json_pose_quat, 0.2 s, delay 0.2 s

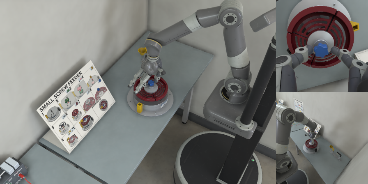R 489 154 147, 1 3 -100, 38 92 4, 44, tips 0 -35 176, 30 125 157, 0 33 178, -30 123 158. Base. Camera -129 1231 1415, 37 -57 -74, -84 -55 0
{"arm": {"position": [0.489, 0.154, 0.147], "rotation": [0.004, 0.194, 0.981, 0.018], "gripper": 0.044, "thumb": [0.000, -0.035, 0.176], "index": [0.030, 0.125, 0.157], "middle": [0.000, 0.033, 0.178], "ring": [-0.030, 0.123, 0.158]}, "base": [0.000, 0.000, 0.000]}

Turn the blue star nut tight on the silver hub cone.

{"arm": {"position": [0.489, 0.153, 0.147], "rotation": [-0.003, -0.188, 0.982, 0.019], "gripper": 0.042, "thumb": [0.000, -0.033, 0.176], "middle": [0.000, 0.031, 0.178], "ring": [-0.030, 0.125, 0.157]}}
